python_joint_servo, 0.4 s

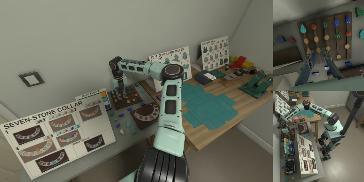R joints 49 80 79 81 -79 81 31, 605 -104 914, 0 -1 -100, -2 -100 1, 27. Torso joints 416. Base. Head -29 43. Camera -7 95 1557, 64 -35 -68, -48 -88 0
arm.servo_j([0.860, 1.405, 1.378, 1.420, -1.382, 1.409, 0.548])
arm.gripper.move(0.027)
torso.move(0.416)
base.move(0.000, 0.000, 0.000)
head.move(-0.501, 0.752)

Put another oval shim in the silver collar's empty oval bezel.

arm.servo_j([0.862, 1.419, 1.355, 1.424, -1.390, 1.379, 0.592])
